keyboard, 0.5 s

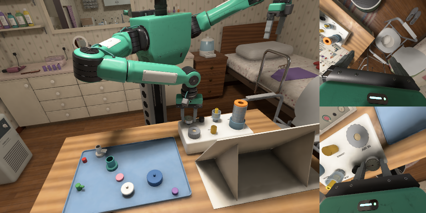R 99 472 629, 0 100 0, -99 0 13, 43. L 507 164 824, 0 100 0, 78 0 62, 110. Base. Camera 579, -4 53 85, 100 8 0

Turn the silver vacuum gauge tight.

R> e34 z10
